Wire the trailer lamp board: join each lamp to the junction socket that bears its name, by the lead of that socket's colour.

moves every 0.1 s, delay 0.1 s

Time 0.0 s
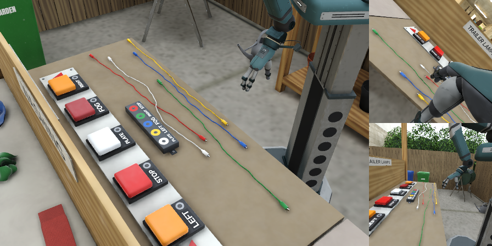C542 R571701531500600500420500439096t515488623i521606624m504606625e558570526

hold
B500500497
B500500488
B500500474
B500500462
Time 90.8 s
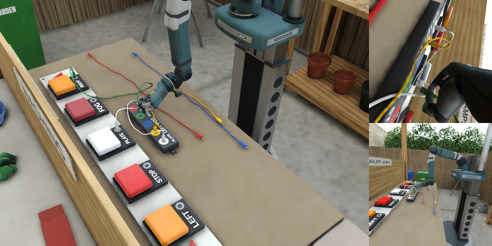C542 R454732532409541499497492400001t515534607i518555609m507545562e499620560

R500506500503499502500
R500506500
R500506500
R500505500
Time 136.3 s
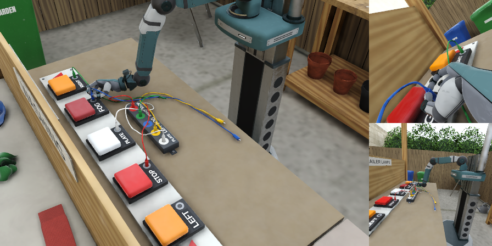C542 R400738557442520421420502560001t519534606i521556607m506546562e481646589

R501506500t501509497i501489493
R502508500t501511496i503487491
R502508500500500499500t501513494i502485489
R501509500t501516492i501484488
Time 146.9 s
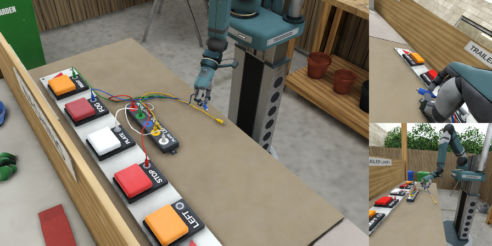C542 R515709508493596472449472419002t519533608i519555608m507544563e536580560

R447500516514492521500
R446502515515492520500
R446504513516491519500
R446506511516491519500
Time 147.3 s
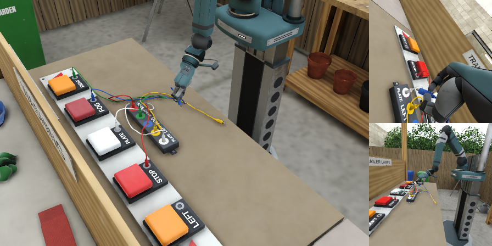C542 R491709514466593489467477409002t519533608i519555608m507544563e527580565

R451512509516490518500
R459522507516488517500
R470530505515488516500
R481533503512489513500
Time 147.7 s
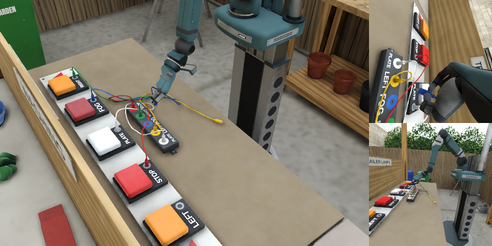C542 R470714518443582502486493401002t519533608i519555608m507544563e518586565

R490532502510490510500
R495529502508492508500
R498522501505494506500
R500515500503496503500
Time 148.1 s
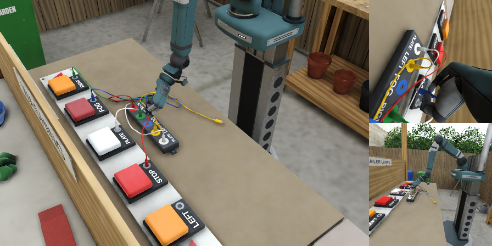C542 R463727519430571504501507400002t519533608i519555608m507544563e511599559

R501508500502498502500
hold
R501501500500500500500
R500500500
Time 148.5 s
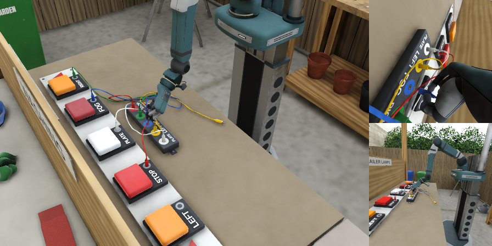C542 R463731519427568504505511401002t519533608i519555608m507544563e509603558

hold
hold
R498500500
R495500500500501499500
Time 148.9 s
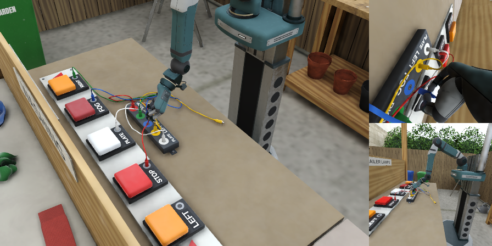C542 R463732519427568504505511401002t519533608i519555608m507544563e509603558

R493501500500502498500
R492502500500503497500
R494504500500504495500
R496505500500504494500
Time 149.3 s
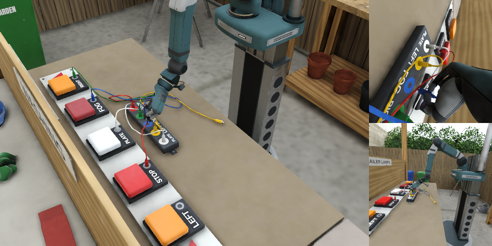C542 R461732519429570506502511401002t519533608i519555608m507544563e508603558

R499505499500504494500
R502505500500503494500
R504503500500502496500
R504501500
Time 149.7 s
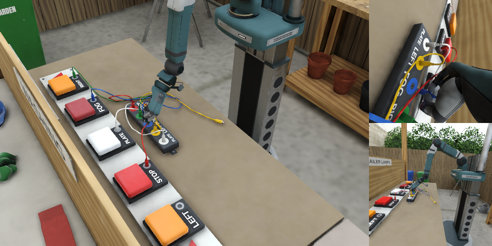C542 R460735519436576510498511401002t519533608i519555608m507544563e508604559

R503500500
R502500500
R501501500t501525483i505478484m500501499
R501502500
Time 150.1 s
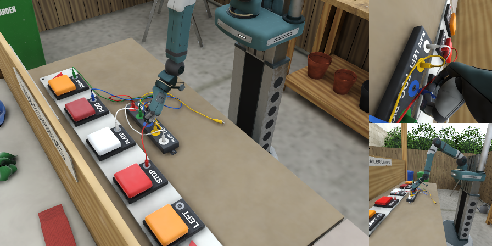C542 R462735519437577510497511401002t519533608i519555608m507544563e508604558

R500503500
R500504500
R500505500
R500505500
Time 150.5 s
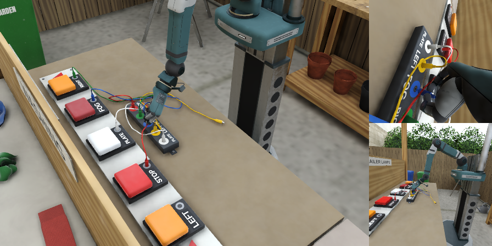C542 R462736519437577510497511401002t519533609i519555609m507545562e508605558

hold
hold
R502501500
R503501500
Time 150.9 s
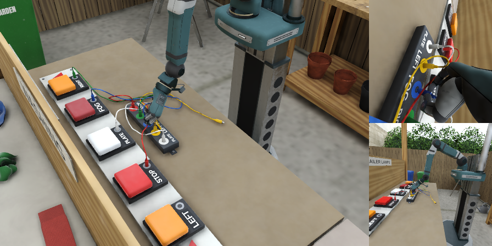C542 R462737519437577510497511401002t519533609i519555609m507545562e508606558

R504502501500499500500
R504502501
R503502502
R502504503
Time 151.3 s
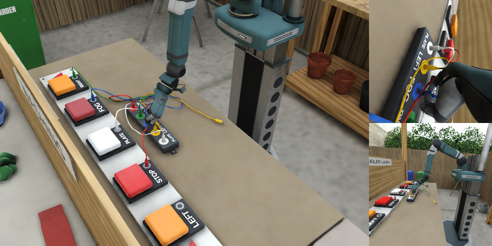C542 R463738519437577509498510401002t518533608i519555609m507545562e508606557

R502505503t503526482i506477482
R501506502
R500507502
R500508502
